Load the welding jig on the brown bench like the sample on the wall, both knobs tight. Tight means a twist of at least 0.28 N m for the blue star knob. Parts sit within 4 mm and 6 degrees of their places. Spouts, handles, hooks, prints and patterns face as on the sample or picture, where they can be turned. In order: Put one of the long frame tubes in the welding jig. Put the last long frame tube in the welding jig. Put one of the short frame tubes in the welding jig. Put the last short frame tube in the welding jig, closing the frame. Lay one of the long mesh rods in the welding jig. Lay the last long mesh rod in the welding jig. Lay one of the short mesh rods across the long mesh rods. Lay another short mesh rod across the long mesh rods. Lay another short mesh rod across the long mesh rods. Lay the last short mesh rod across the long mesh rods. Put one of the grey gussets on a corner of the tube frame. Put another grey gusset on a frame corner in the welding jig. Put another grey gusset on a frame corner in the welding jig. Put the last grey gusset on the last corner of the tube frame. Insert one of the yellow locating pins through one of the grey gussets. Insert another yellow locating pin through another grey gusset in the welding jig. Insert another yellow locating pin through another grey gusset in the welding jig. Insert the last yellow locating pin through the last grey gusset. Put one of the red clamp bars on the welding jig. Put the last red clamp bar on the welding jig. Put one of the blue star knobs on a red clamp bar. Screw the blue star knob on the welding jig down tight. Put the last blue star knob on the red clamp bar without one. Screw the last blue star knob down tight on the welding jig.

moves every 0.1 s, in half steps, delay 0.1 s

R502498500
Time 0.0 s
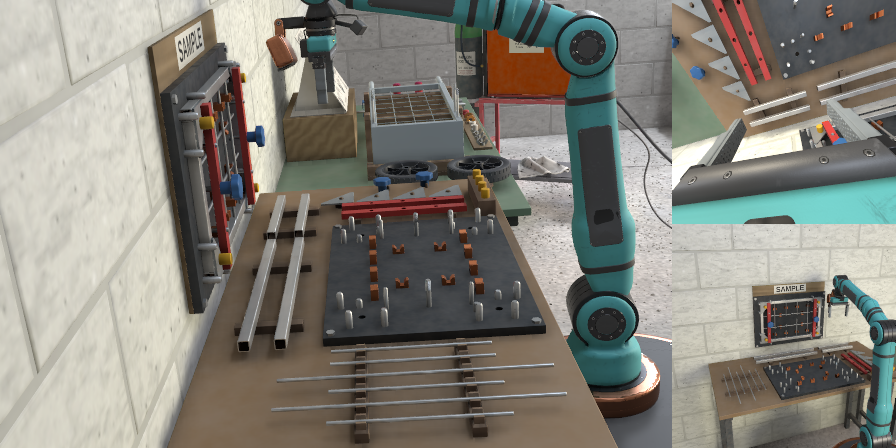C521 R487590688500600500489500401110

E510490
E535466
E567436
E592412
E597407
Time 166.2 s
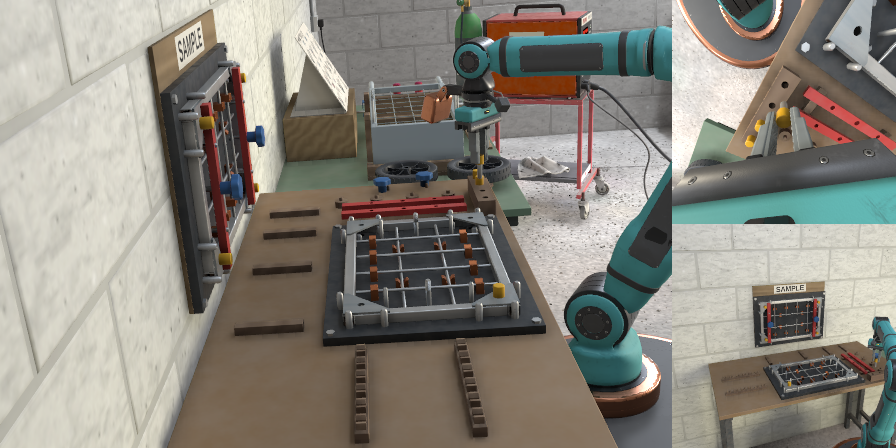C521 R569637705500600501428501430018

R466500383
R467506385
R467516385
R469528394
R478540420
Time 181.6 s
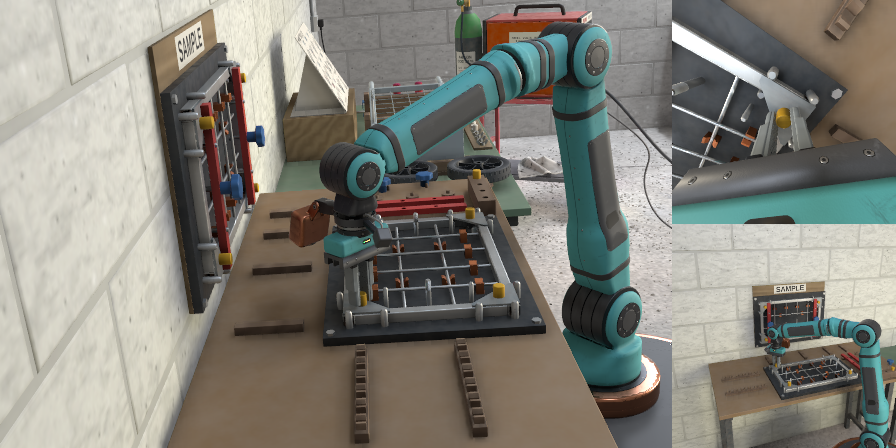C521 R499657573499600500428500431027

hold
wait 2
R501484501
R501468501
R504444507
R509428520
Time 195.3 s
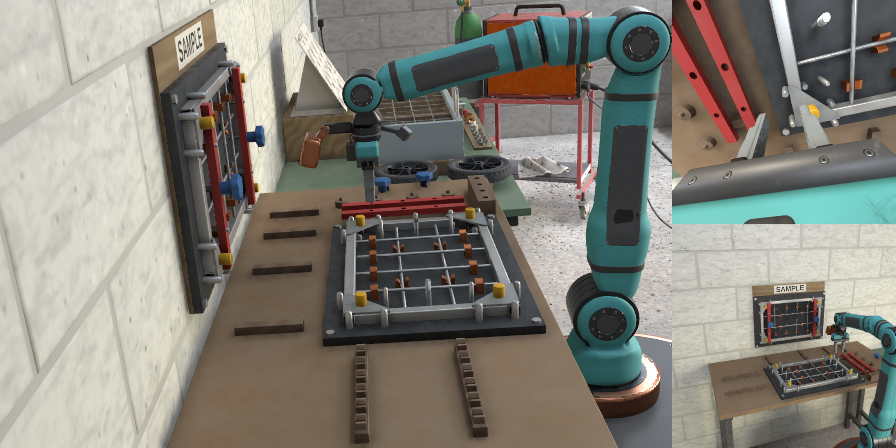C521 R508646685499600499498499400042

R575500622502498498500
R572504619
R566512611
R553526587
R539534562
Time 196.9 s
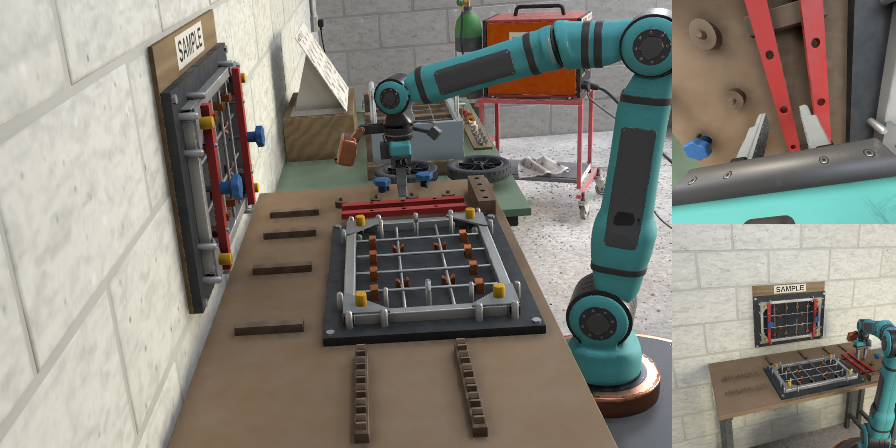C521 R526657714500600500499500400042

R502532500
hold
hold
hold
hold
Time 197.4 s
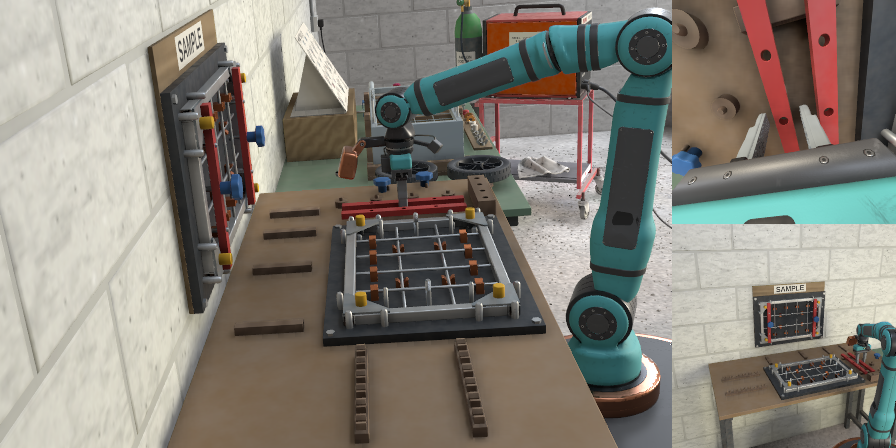C521 R526663714500600500499500400042

R502498500498500500460
R502498500498500500460
R502498500500500500461
hold
hold
hold
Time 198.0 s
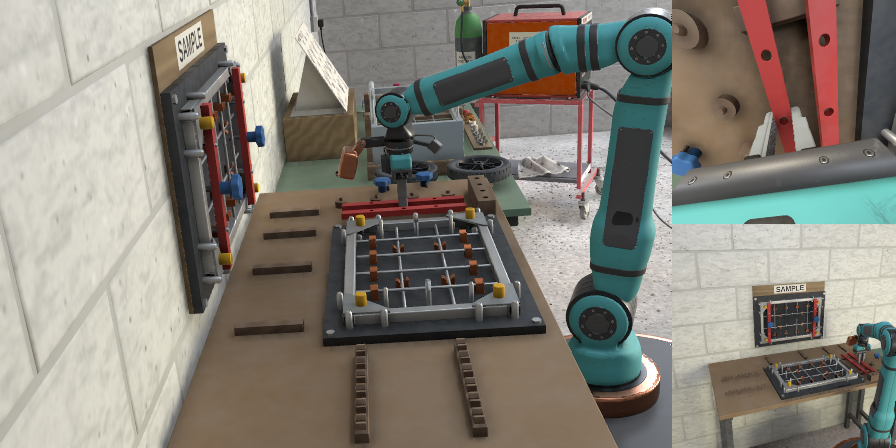C521 R526663714500600500499500400021

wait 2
R502484498
R502464496
R502432486
R504410468
R507404438
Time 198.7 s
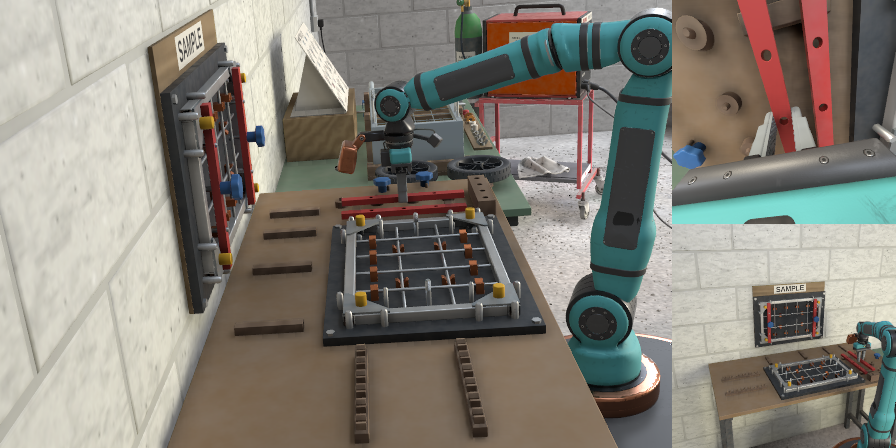C521 R526658713500600500499500400021

R511418408
R513444382
R512468368
R514486362
R514494362
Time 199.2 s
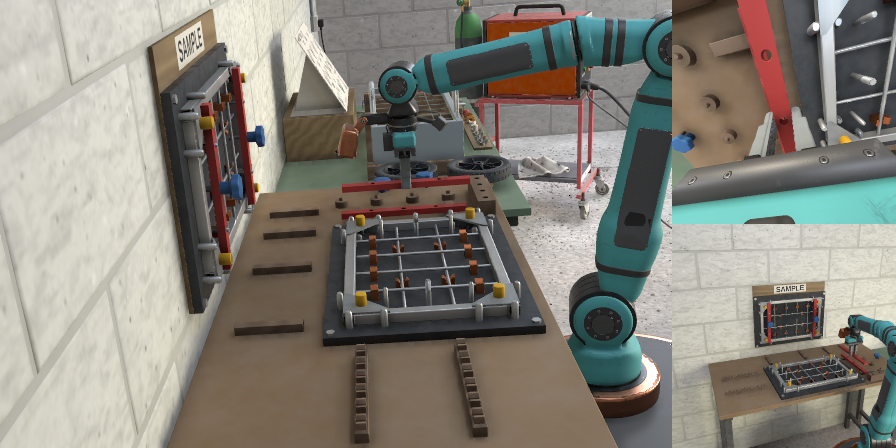C521 R527645693500600501499501400021

R514496366
R512500376
R511506400
R509514428
R506514460
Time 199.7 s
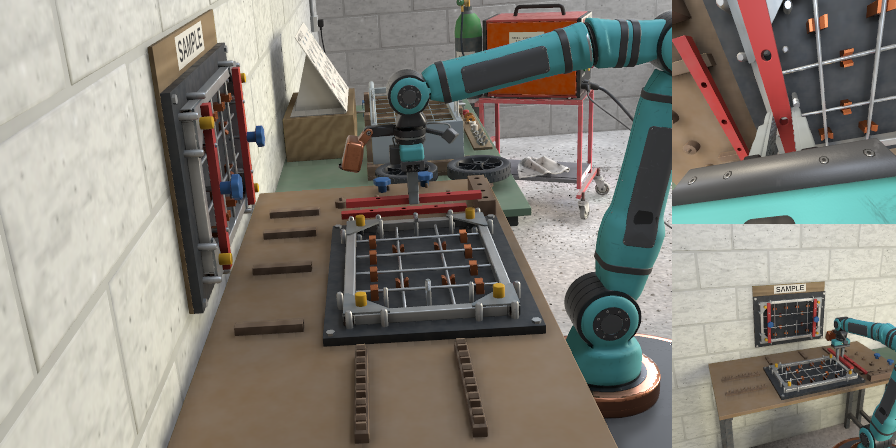C521 R530646668500600501499501400021

R504512482
hold
hold
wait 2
R500502502
R500508502
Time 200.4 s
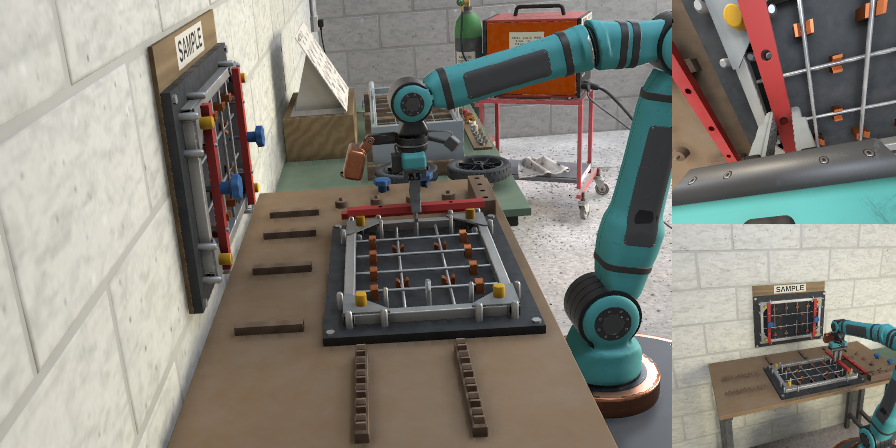C521 R530649665500600500499500400021

R500516502
R502518500
R502516500
R502510500
hold
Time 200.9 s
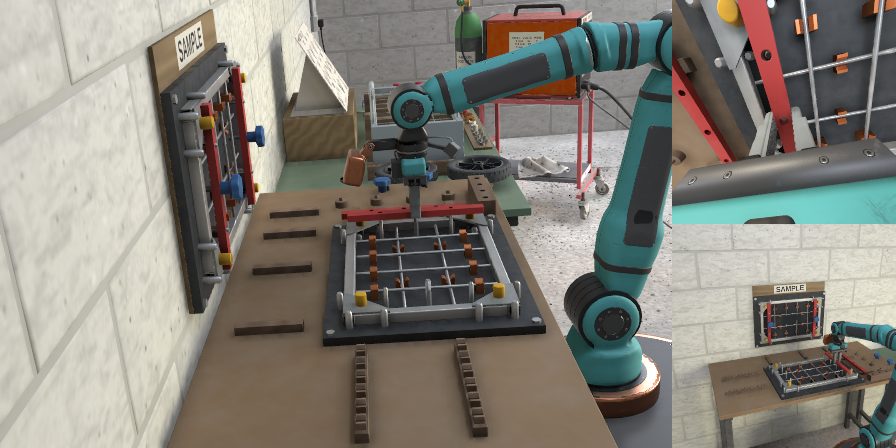C521 R530653665500600500499500400021

R502498500
hold
hold
hold
R502500500
R502506500
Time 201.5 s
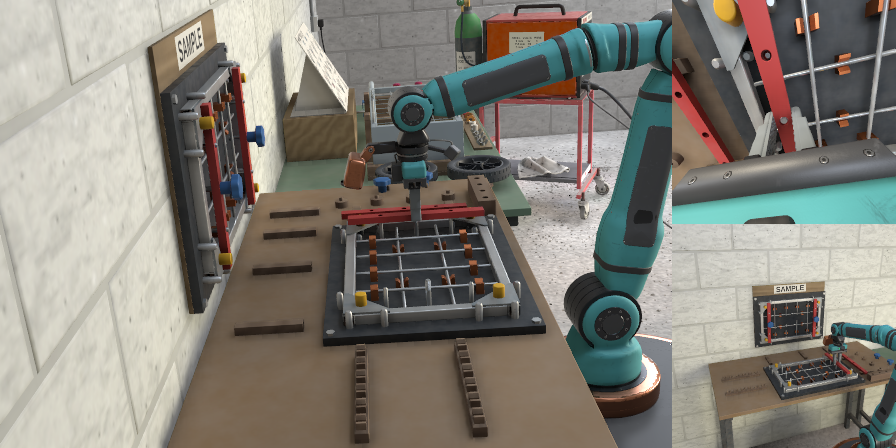C521 R530654665500600500499500400021

R502512500
R502514500
R502510500
R502506500
hold
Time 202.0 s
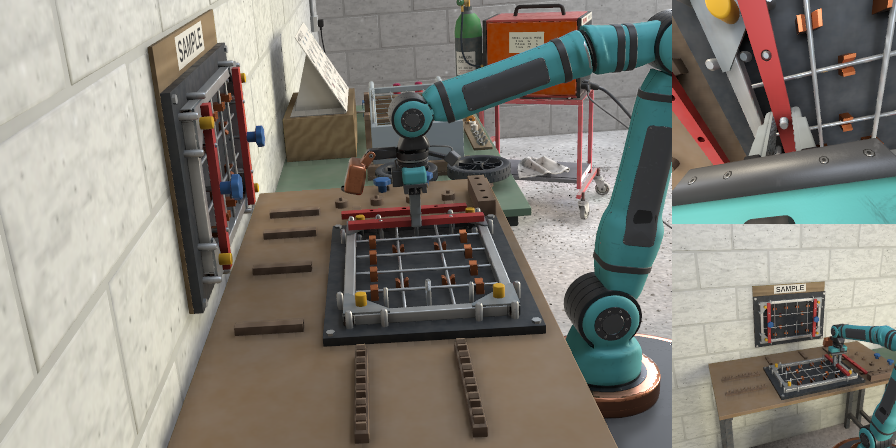C521 R530657665500600500499500400021

hold
hold
R502500500498502500520
hold
R502500500
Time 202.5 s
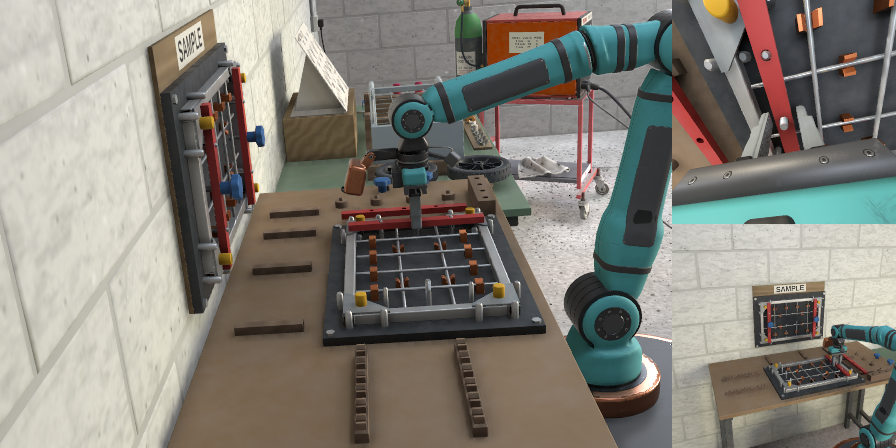C521 R530657665500600499498499400041

hold
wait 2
R502486500
R502470502
R500448506
R500436518
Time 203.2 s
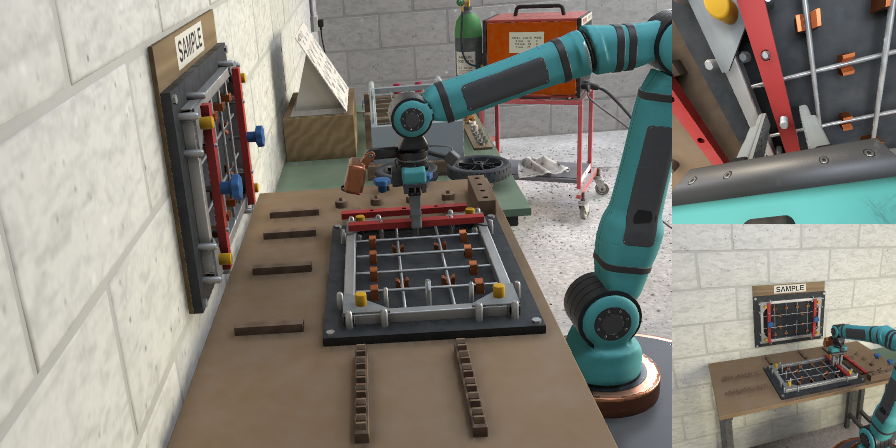C521 R530656665500600499498499400041

R495444550
R492462586
R486482618502500500500
R487494632
R487504632
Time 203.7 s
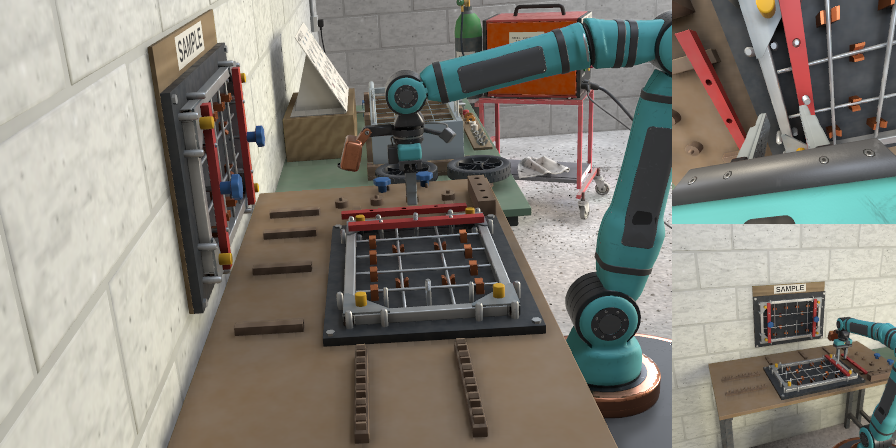C521 R528647676500600499498499400041

R489512622
R490522596
R493530566
R497528536
R500520516
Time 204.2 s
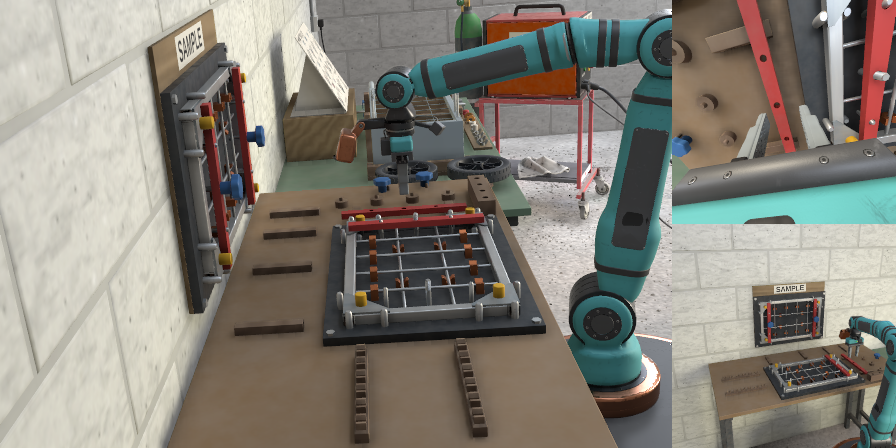C521 R526650699500600499498499400041

hold
R502502500
R502500500
hold
hold
hold
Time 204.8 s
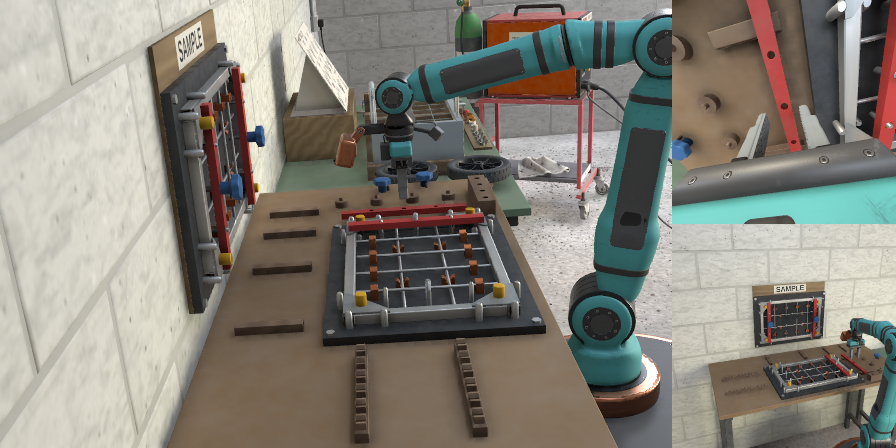C521 R526652701500600500498500400041

R500514498500498502500
R500530498
R502550498
R502558498
R502548498
R502532498
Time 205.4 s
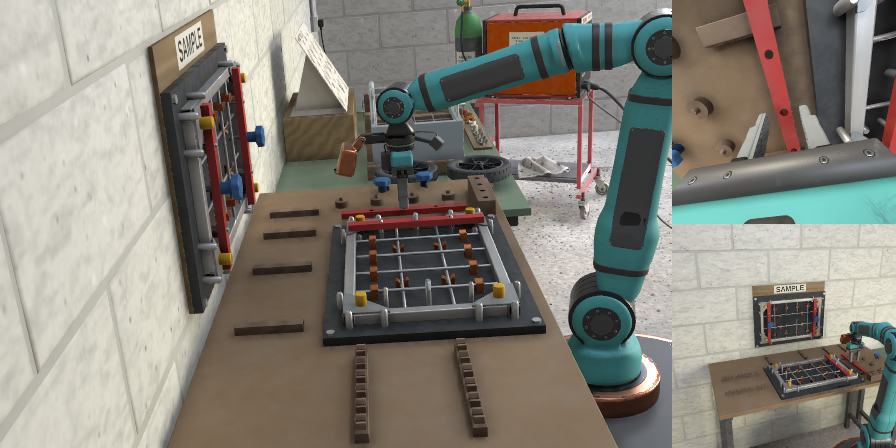C521 R525659701500600500499500400041

R502514500
hold
hold
hold
R502498500500500500460
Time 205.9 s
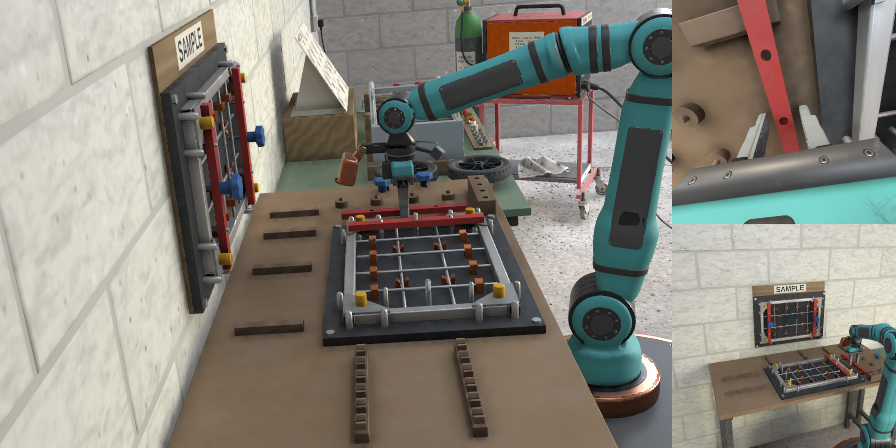C521 R525664701500600500499500400041

R502498500500500500460
R502498498500500500473
hold
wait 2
R502482500
R502462496
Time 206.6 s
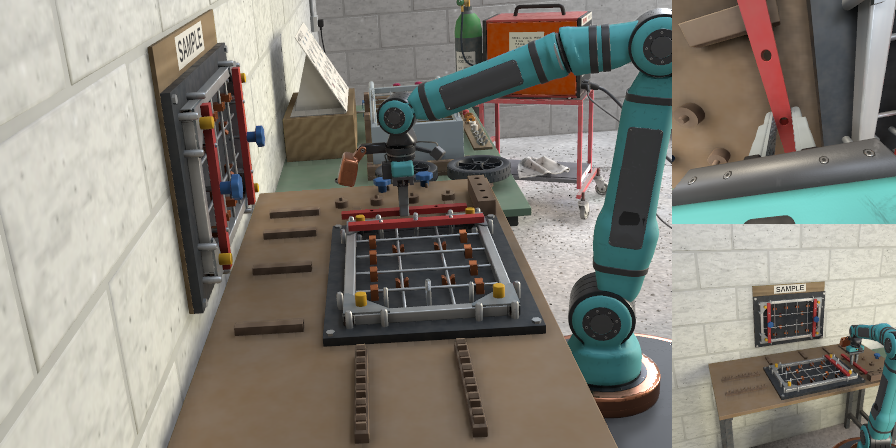C521 R525664701500600500499500400021

R502430484
R502408466
R503404434
R503418402
R505446376
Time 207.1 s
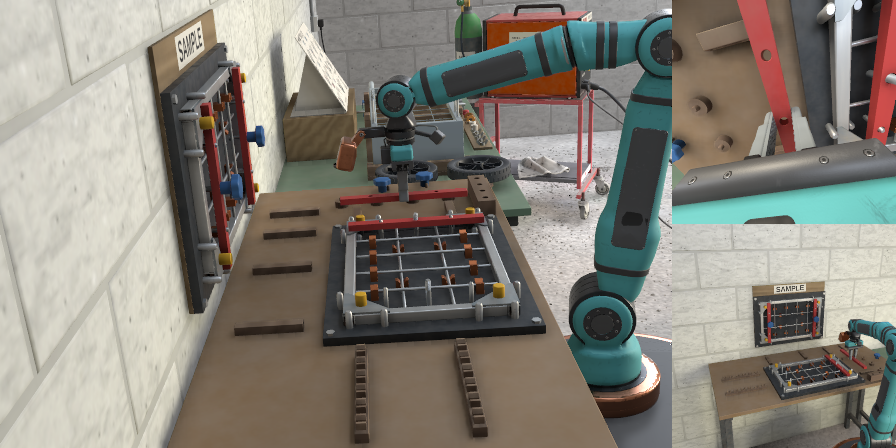C521 R525652696500600500499500400021

R504472364
R506488358
R506494356
R506496356
R506496356
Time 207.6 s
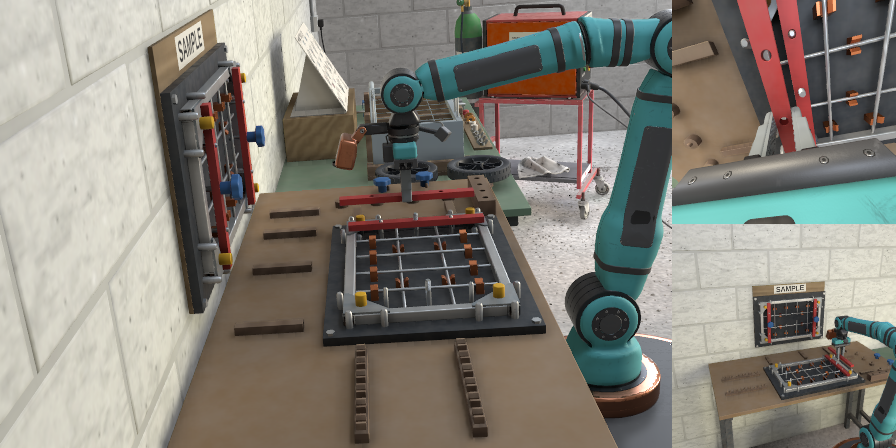C521 R526645670500600500499500400021

R506496356
R506496356
R506496356
R506496356
R506494356
